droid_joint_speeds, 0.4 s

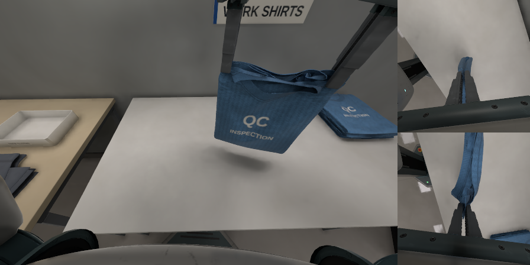R joints 135 52 -93 114 -50 107 -7, 421 -275 396, 0 0 -100, 96 -26 0, 8. L joints 147 5 -117 89 -32 81 139, 482 -50 397, 0 0 -100, 96 -27 0, 8. Torso joints 615. Base. Head 3 49. Camera 133 2 537, 66 4 -75, 5 -100 0

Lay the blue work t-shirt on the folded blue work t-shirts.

[0.06, 0.06, -0.11, -0.06, -0.04, 0.00, -0.54, 0.95, 0.17, -0.05, -0.04, 0.15, 0.16, -0.12, 0.43, 0.95, 0.001, 0.000, 0.000, 0.000, 0.00, 0.00]
